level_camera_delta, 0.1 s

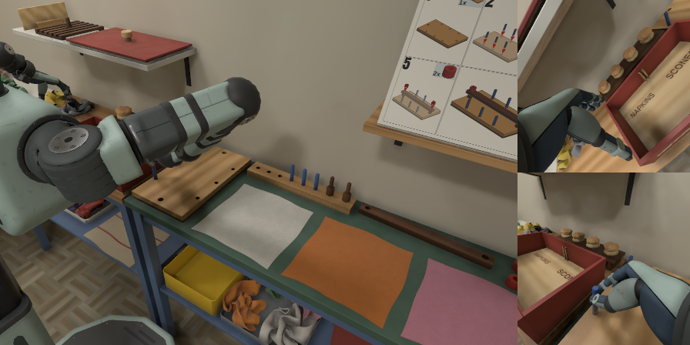R -310 599 892, -66 71 24, 32 -2 95, 2, tips 13 28 105, 13 48 106, 5 38 55, -8 36 49. L -649 486 1055, 0 100 0, -55 0 -84, 81, tips 13 10 103, 18 -89 104, 3 -89 105, -11 -90 102. Base. Camera 694, 1 58 81, 100 -2 0

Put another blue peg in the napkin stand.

R500500500500500500498t501508498i501492498m500500500r500500500
